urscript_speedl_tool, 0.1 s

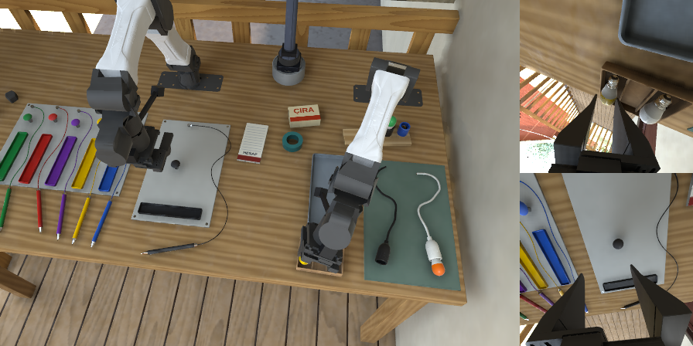R -285 788 557, 0 100 2, 99 0 -14, 75. L 77 870 315, -39 83 -39, 92 32 -25, 30. Camera 897, -3 85 52, 100 3 0

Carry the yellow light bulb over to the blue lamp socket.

speedl(in_tool([0.000, 0.000, 0.000, 0.00, 0.00, 0.00]), a=5) # right
rq_move(0) # right
speedl(in_tool([0.009, 0.004, 0.027, 0.00, 0.00, 0.00]), a=5) # left
rq_move(152) # left
